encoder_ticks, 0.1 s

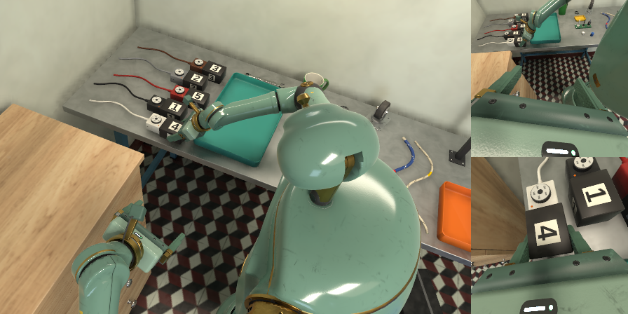R joints 33 64 -52 96 39 -43 -118, 541 -416 29, 69 -2 -73, -3 -100 0, 65. L joints 50 43 -32 132 126 -88 170, 351 64 319, -5 -83 -55, -96 20 -21, 105. Torso joints 343. Camera 136 429 1092, 13 -61 -78, -93 -35 12
2421,2772,1453,3136,2491,1564,709,65,2619,2539,1689,3548,3477,1046,3978,105,343

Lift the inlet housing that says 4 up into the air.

2450,2830,1453,3203,2555,1547,684,55,2648,2527,1661,3528,3479,1040,3980,81,342
